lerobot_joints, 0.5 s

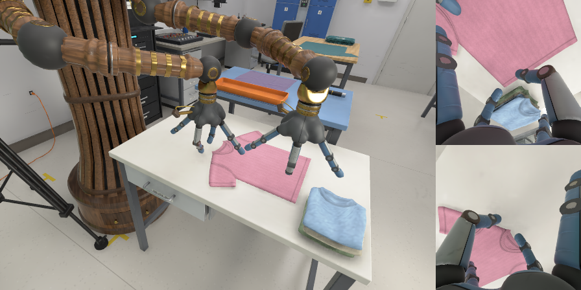R joints -15 83 -97 72 85 -81 -43, 564 320 748, 0 0 -100, -65 76 0, 50, tips 0 -35 179, 144 0 160, 0 35 179, -145 0 159. L joints 49 84 -90 61 84 -86 -36, 824 501 798, 1 0 -100, -66 75 -1, 49, tips 0 35 179, 144 0 160, 0 -34 179, -140 0 163. Torso joints 183. Base. Camera 1202 32 1231, -73 39 -57, 43 90 6
{"right_j1.pos": -14.9, "right_j2.pos": 82.9, "right_j3.pos": -96.9, "right_j4.pos": 71.7, "right_j5.pos": 85.0, "right_j6.pos": -81.2, "right_j7.pos": -43.0, "right_grip.pos": 26, "right_thumb_x.pos": 0.0, "right_thumb_y.pos": -34.8, "right_thumb_z.pos": 178.9, "right_index_x.pos": 143.7, "right_index_y.pos": 0.0, "right_index_z.pos": 159.7, "right_middle_x.pos": -0.1, "right_middle_y.pos": 34.8, "right_middle_z.pos": 178.7, "right_ring_x.pos": -144.9, "right_ring_y.pos": -0.2, "right_ring_z.pos": 158.6, "left_j1.pos": 48.8, "left_j2.pos": 83.9, "left_j3.pos": -90.1, "left_j4.pos": 61.4, "left_j5.pos": 84.3, "left_j6.pos": -86.1, "left_j7.pos": -36.0, "left_grip.pos": 25, "left_thumb_x.pos": 0.0, "left_thumb_y.pos": 34.7, "left_thumb_z.pos": 178.8, "left_index_x.pos": 143.8, "left_index_y.pos": -0.2, "left_index_z.pos": 159.6, "left_middle_x.pos": -0.2, "left_middle_y.pos": -34.1, "left_middle_z.pos": 178.5, "left_ring_x.pos": -139.9, "left_ring_y.pos": 0.0, "left_ring_z.pos": 162.9, "t1.pos": 182.9, "forward.pos": 0.0, "left.pos": 0.0, "turn_left.pos": 0.0}

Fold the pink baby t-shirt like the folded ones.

{"right_j1.pos": -18.7, "right_j2.pos": 82.5, "right_j3.pos": -96.2, "right_j4.pos": 69.5, "right_j5.pos": 84.7, "right_j6.pos": -81.5, "right_j7.pos": -45.1, "right_grip.pos": 25, "right_thumb_x.pos": 0.0, "right_thumb_y.pos": -34.8, "right_thumb_z.pos": 178.9, "right_index_x.pos": 146.9, "right_index_y.pos": 0.0, "right_index_z.pos": 156.5, "right_middle_x.pos": -0.1, "right_middle_y.pos": 34.5, "right_middle_z.pos": 178.6, "right_ring_x.pos": -146.8, "right_ring_y.pos": -0.3, "right_ring_z.pos": 156.8, "left_j1.pos": 54.9, "left_j2.pos": 83.8, "left_j3.pos": -90.5, "left_j4.pos": 65.7, "left_j5.pos": 84.0, "left_j6.pos": -86.3, "left_j7.pos": -34.1, "left_grip.pos": 25, "left_thumb_x.pos": 0.0, "left_thumb_y.pos": 34.9, "left_thumb_z.pos": 178.8, "left_index_x.pos": 146.3, "left_index_y.pos": -0.2, "left_index_z.pos": 157.3, "left_middle_x.pos": -0.2, "left_middle_y.pos": -34.4, "left_middle_z.pos": 178.7, "left_ring_x.pos": -145.5, "left_ring_y.pos": 0.0, "left_ring_z.pos": 157.2, "t1.pos": 183.8, "forward.pos": 1.3, "left.pos": 5.6, "turn_left.pos": -3.5}
